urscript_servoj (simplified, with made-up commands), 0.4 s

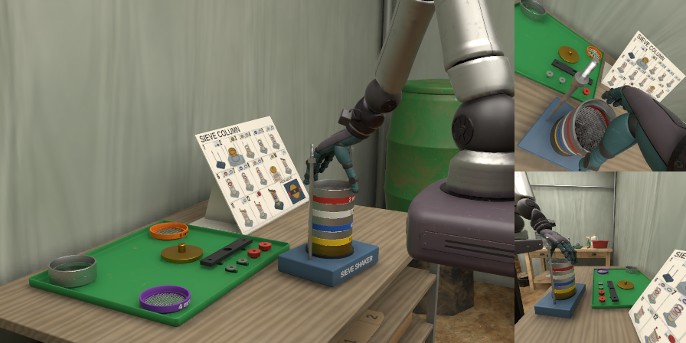R joints 37 24 -3 125 -84 -19 60, 424 -213 203, 0 0 -100, 98 -18 0, 96, tips 15 -16 121, 21 110 122, 4 109 124, -12 109 120, -28 104 103. Torso joints 775. Base. Camera -113 1058 551, 48 -84 -23, -87 -50 0
servoj([0.6538, 0.4229, -0.0492, 2.1742, -1.4677, -0.3242, 1.0436])
rq_move(0)
set_thumb([0.015, -0.016, 0.121])
set_index([0.021, 0.110, 0.122])
set_middle([0.004, 0.109, 0.124])
set_ring([-0.012, 0.109, 0.120])
set_little([-0.028, 0.104, 0.103])
set_torso([0.775])
set_base([0.000, 0.000, 0.0000])

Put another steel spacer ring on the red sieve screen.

servoj([0.6532, 0.4489, -0.0514, 2.1778, -1.3812, -0.3307, 0.9528])
rq_move(28)
set_thumb([0.015, 0.001, 0.125])
set_index([0.021, 0.099, 0.126])
set_middle([0.004, 0.098, 0.126])
set_ring([-0.012, 0.100, 0.121])
set_little([-0.027, 0.099, 0.105])
set_base([0.000, 0.000, -0.0001])
